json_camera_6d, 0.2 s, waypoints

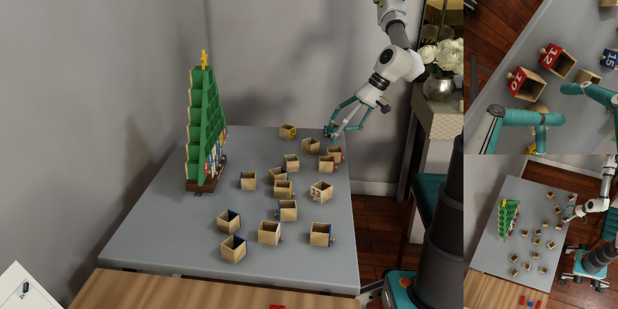R 345 -54 1288, -47 77 44, -88 -44 -17, 58, tips 0 30 179, 33 19 200, -33 19 200. Camera 653, -5 -88 -47
{"arm": {"position": [0.345, -0.054, 1.288], "rotation": [-0.069, 0.468, -0.881, -0.881, -0.443, -0.166], "gripper": 0.058, "thumb": [0.000, 0.030, 0.179], "index": [0.033, 0.019, 0.200], "middle": [-0.033, 0.019, 0.200]}}

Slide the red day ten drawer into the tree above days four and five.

{"arm": {"position": [0.374, -0.040, 1.294], "rotation": [-0.082, 0.468, -0.880, -0.885, -0.440, -0.152], "gripper": 0.058, "thumb": [0.000, 0.029, 0.180], "index": [0.033, 0.019, 0.200], "middle": [-0.033, 0.019, 0.200]}}
